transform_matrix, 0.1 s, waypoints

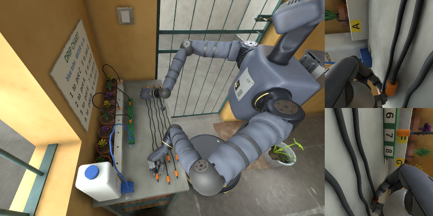R 635 -160 12, 28 -72 -64, 93 37 0, 0, tips 15 36 123, 16 59 124, 6 45 63, -10 43 56, -22 42 51. L 460 361 12, -23 74 -64, -95 -30 -1, 0, tips 15 -36 124, 16 -58 126, 7 -44 67, -10 -40 59, -21 -39 54. Base. Camera 445 585 751, 5 -66 -75, -99 -14 6
right matrix: -0.235 0.929 0.284 0.635 0.591 0.369 -0.717 -0.160 -0.772 -0.001 -0.636 0.012; gripper: 0.000; thumb: 0.015 0.036 0.123; index: 0.016 0.059 0.124; middle: 0.006 0.045 0.063; ring: -0.010 0.043 0.056; little: -0.022 0.042 0.051
left matrix: 0.199 -0.953 -0.227 0.460 -0.606 -0.301 0.736 0.361 -0.770 -0.009 -0.638 0.012; gripper: 0.000; thumb: 0.015 -0.036 0.124; index: 0.016 -0.058 0.126; middle: 0.007 -0.044 0.067; ring: -0.010 -0.040 0.059; little: -0.021 -0.039 0.054
base: 0.000 0.000 0.000

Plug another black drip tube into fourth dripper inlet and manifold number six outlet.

right matrix: -0.233 0.931 0.279 0.635 0.593 0.364 -0.719 -0.160 -0.771 -0.002 -0.637 0.011; thumb: 0.020 0.062 0.112; index: 0.021 0.034 0.112; middle: 0.006 0.044 0.064; ring: -0.011 0.042 0.056; little: -0.021 0.042 0.051
left matrix: 0.197 -0.954 -0.228 0.459 -0.614 -0.301 0.730 0.361 -0.765 -0.004 -0.644 0.011; gripper: 0.001; thumb: 0.019 -0.064 0.110; index: 0.022 -0.028 0.111; middle: 0.007 -0.044 0.066; ring: -0.010 -0.041 0.058; little: -0.021 -0.040 0.053
